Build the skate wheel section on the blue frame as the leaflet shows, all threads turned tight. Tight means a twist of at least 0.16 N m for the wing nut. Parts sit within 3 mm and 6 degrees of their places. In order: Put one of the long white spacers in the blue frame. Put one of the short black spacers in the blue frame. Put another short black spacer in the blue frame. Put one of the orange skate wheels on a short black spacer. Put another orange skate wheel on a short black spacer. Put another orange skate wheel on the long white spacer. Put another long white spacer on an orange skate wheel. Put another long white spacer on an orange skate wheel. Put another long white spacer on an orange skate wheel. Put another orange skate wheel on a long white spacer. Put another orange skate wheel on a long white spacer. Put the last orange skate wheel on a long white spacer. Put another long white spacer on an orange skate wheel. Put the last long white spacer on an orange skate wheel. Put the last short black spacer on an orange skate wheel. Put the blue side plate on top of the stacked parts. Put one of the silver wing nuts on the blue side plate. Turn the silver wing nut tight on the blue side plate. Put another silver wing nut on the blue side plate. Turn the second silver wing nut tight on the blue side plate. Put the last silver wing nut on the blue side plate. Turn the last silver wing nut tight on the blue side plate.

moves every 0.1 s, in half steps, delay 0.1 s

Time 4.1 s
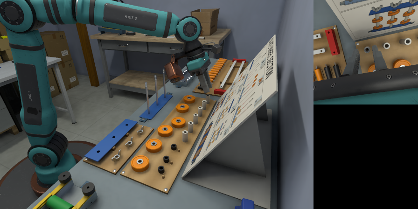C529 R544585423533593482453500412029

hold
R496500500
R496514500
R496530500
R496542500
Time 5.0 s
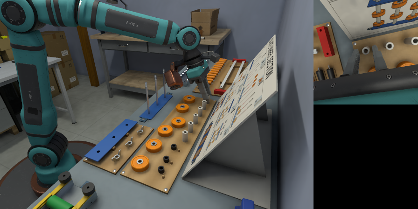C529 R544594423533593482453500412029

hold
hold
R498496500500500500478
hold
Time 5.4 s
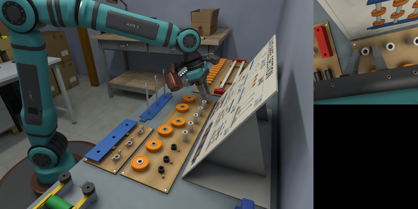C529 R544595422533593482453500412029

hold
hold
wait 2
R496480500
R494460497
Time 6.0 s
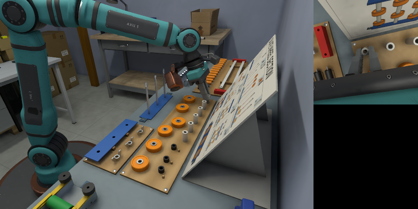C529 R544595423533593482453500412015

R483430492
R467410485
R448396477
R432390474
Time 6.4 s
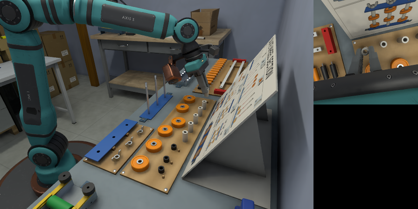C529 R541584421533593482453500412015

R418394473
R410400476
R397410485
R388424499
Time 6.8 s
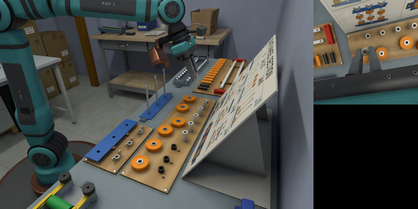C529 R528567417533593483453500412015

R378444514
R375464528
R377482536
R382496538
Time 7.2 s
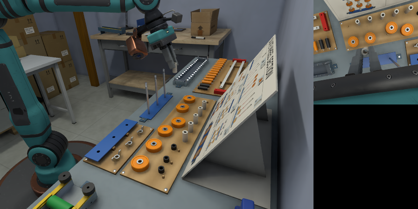C529 R512559419533593482453500412015

R407510532
R434518522
R463516511
hold
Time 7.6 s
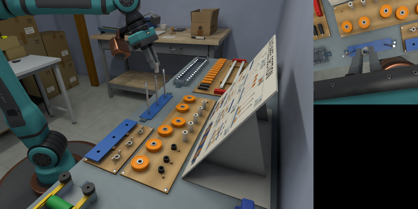C529 R496560425533593482453500412015

R492502501
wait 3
R500500500
R502506500
R502512500
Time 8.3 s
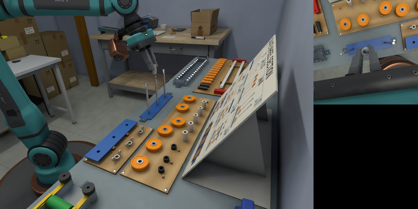C529 R494561425533593482453500412015

R500518500
R498530500
R498546500
R498574500
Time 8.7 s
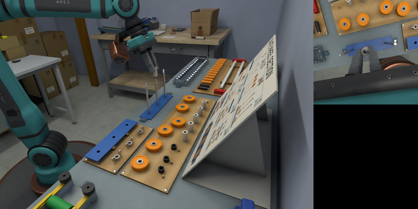C529 R494564425533593482452500412015

R498598500
R498614500
R498618502
R498602502
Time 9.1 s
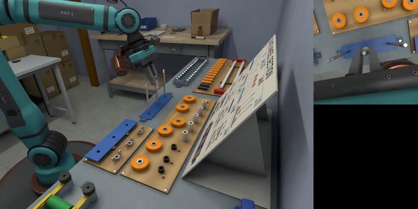C529 R494576425533593482453500412015

R496580502
R496548500
R498526500500500500510
R498510500
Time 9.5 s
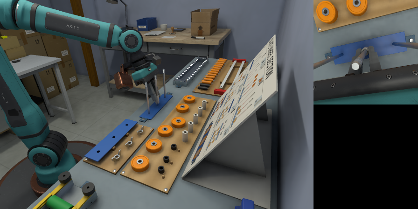C529 R494593425533593482452500412015

hold
hold
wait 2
R498478500
R498454500
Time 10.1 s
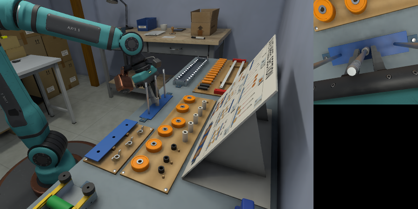C529 R494595425533593482453500412025

R498416500
R498388500
R504366494
R513364485500502500503
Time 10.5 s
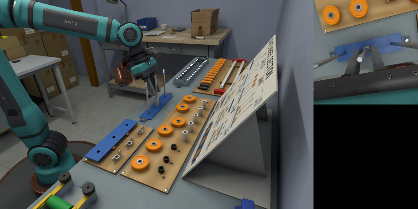C529 R494587425533593482452500412025

R536388457500504500500
R558420429500504500503
R575462400498506500500
R576490384498508500500
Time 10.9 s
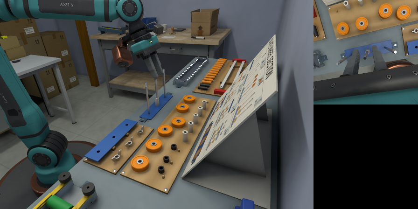C529 R499565420533593482451500413029

R561516373498508500500
R542532365500508498500
R520544361498508498500
R500552361498510498500
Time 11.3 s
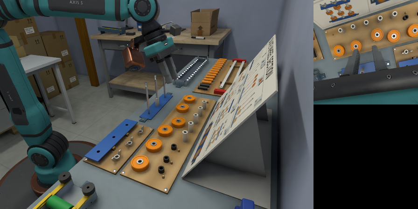C529 R509565403531593481448500414029

R485560364498510500500
R475564365498510500500
R473564369500508500500
R472564377500508500500
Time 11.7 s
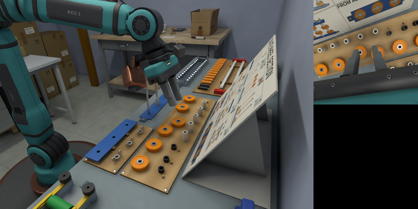C529 R509575378531593479444500417029

R478558404
R483554434498504500500
R489536467
R493518485498502500500
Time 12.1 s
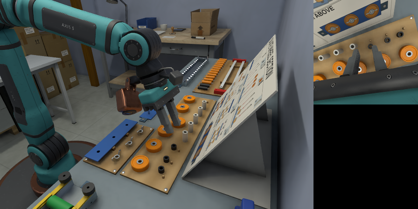C529 R506585361530593479441501419029

R496504498
hold
hold
hold
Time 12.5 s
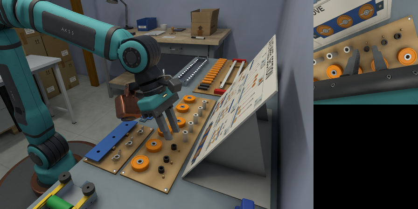C529 R505587359530593478441500419029

hold
hold
R498500502
hold
R500498502
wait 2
R498516502
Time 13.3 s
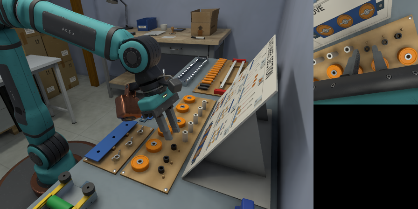C529 R505588360530593478441500419029

R500534502
R500548500
R500550500
R498540500
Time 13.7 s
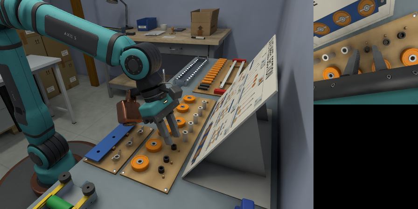C529 R505593360530593478441500419029

R498526502
hold
hold
R498500500
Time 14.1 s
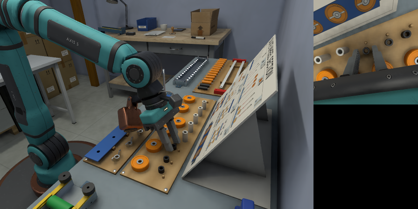C529 R505598360530593478441500419029

R498498500500500500478
hold
hold
hold
hold
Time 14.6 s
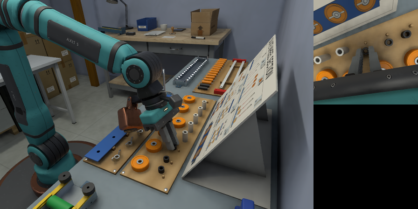C529 R505598360530593478441500419015

hold
R500480502
R499462506
R498436524
R496420548
R493412578
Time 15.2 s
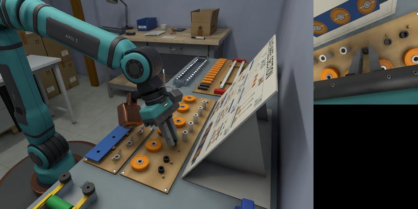C529 R505593361530593478441500419015

R494412598
R493416610
R494420614
R494424616
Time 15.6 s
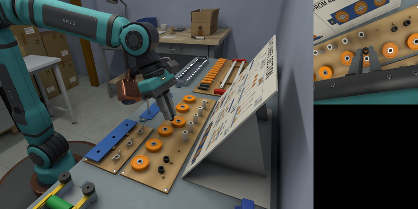C529 R505579375530593477440499420015

R494428620
R494438624
R493446628
R493458632
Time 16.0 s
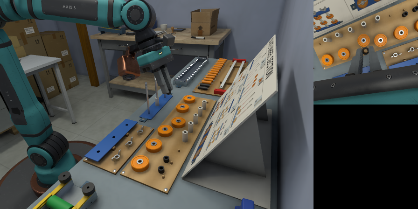C529 R504568394530593477440499420015

R492468636
R492480638
R492488638
R493496634
